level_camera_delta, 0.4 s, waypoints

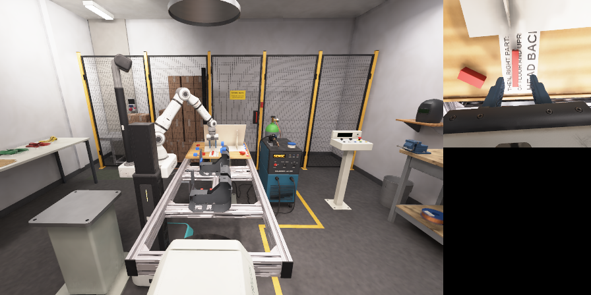R -83 511 1669, 3 100 0, 100 -3 5, 43. Base. Camera 638, 0 30 96, 100 0 0

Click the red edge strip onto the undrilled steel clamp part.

R500512500501511502500 B500500500
